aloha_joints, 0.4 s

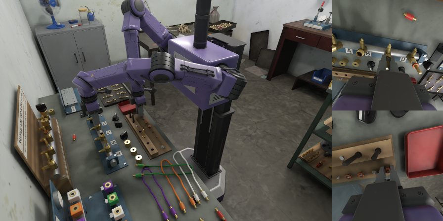R joints 144 6 30 132 -43 -33 78, 341 -105 867, 0 0 -100, 1 -100 0, 16. L joints 115 -16 38 50 -5 -84 67, 576 -58 940, -1 0 -100, 0 -100 0, 11. Torso joints 727. Base. Camera 629 733 1548, -38 -70 -61, -88 48 -1
[2.008, -0.279, 0.669, 0.868, -0.094, -1.467, 1.162, 0.12, 2.512, 0.108, 0.530, 2.295, -0.752, -0.570, 1.365, 0.17, 0.727, 0.000, 0.000, 0.000]

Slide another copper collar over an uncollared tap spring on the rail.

[2.006, -0.278, 0.665, 0.878, -0.100, -1.450, 1.158, 0.28, 2.512, 0.108, 0.530, 2.296, -0.752, -0.570, 1.366, 0.00, 0.727, 0.000, 0.000, 0.000]
